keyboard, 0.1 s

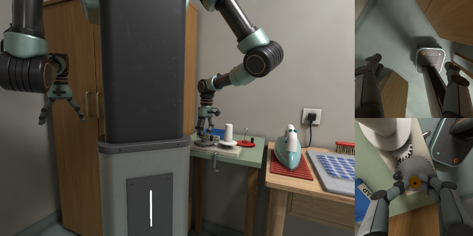R 140 244 933, -1 100 0, -74 -1 -67, 17, tips 0 -17 145, 12 17 146, -12 17 147. L -475 156 801, 0 100 0, 94 0 34, 126, tips 0 75 145, 12 -74 147, -12 -74 147. Base. Camera 315, 0 17 99, 100 -2 0

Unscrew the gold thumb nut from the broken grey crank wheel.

R> r1 q12 x15
